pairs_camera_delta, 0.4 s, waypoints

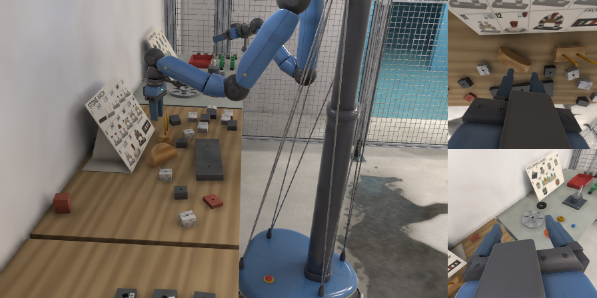R -8 -546 2142, -73 6 68, 64 -31 70, 94. L -259 -130 1687, -3 90 43, 28 -40 87, 37. Base. Camera 796, 3 -90 -43

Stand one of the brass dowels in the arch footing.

R: position x=+0 y=+0 z=+0 | L: position x=+10 y=-30 z=+143 rotation rx=+0.6 ry=-1.6 rz=-0.4 grip=-6 | base forward=+0 left=+0 turn_left=+0.0
